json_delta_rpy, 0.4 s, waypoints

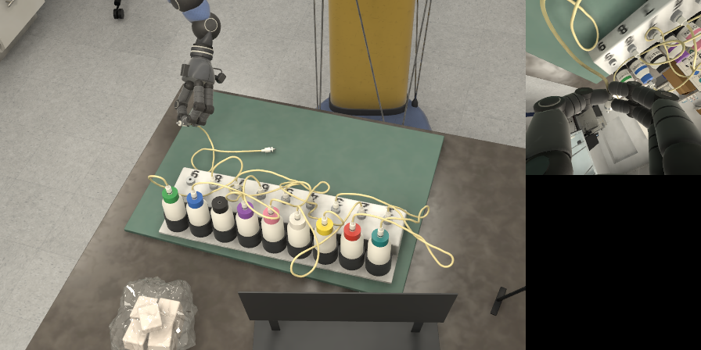R 830 -479 178, 77 -14 -62, 52 68 51, 0, tips 0 -18 160, 15 1 159, -15 7 161. Base. Camera 2120 -38 1548, -63 -13 -77, -10 99 -8

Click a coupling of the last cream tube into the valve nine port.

{"arm": {"position": {"x": 11.3, "y": 1.7, "z": -4.0}, "rotation": {"roll": 21.8, "pitch": -7.7, "yaw": -17.5}, "thumb": {"thumb_x": 0.0, "thumb_y": 10.8, "thumb_z": -6.2}, "index": {"index_x": 0.0, "index_y": -5.1, "index_z": -3.1}, "middle": {"middle_x": 0.0, "middle_y": -9.8, "middle_z": -5.0}}}
